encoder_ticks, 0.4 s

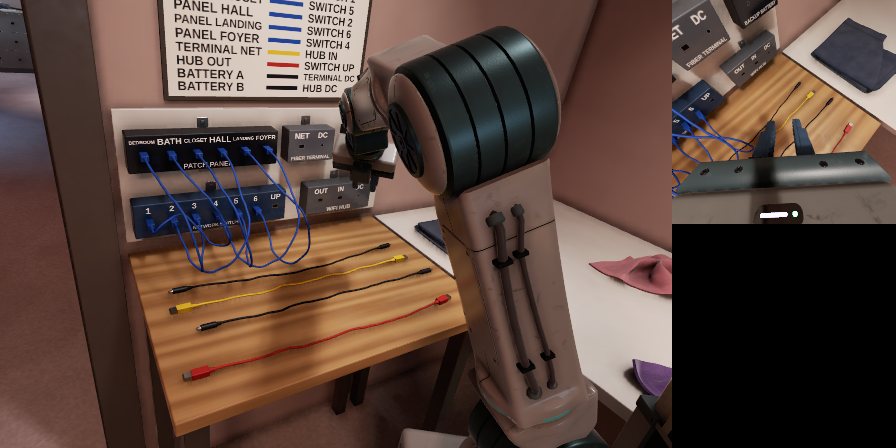R joints -20 26 -93 111 10 35 27, 272 -461 254, -8 -63 -77, -99 14 -1, 24. Torso joints 404. Base. Camera 303 333 555, 2 -89 -45, -99 -8 11
1824,2339,992,3306,2158,2449,2356,24,404,0,0,2048

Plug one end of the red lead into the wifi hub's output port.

1881,2417,993,3466,2195,2323,2431,24,404,0,0,2048
